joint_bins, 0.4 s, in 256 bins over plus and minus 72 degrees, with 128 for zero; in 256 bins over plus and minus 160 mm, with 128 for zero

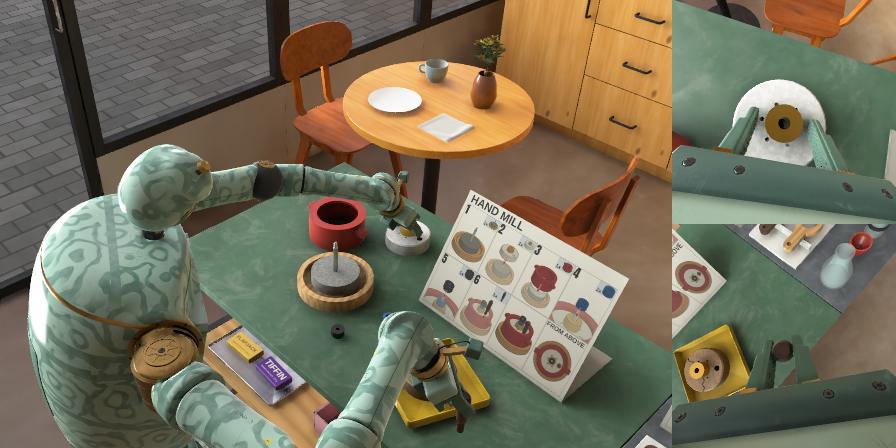R joints 108 64 -88 113 -143 95 33, 580 -339 990, 54 -12 -83, -20 -98 1, 21. L joints 88 28 -86 42 73 -64 -108, 760 382 812, 50 27 -82, 48 -87 0, 60. Torso joints 238. Base. Camera 115 -1107 2034, 23 77 -60, 96 -29 0

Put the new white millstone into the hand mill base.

128 128 128 128 128 128 128 0 128 128 128 129 127 128 129 47 128 128 128 128
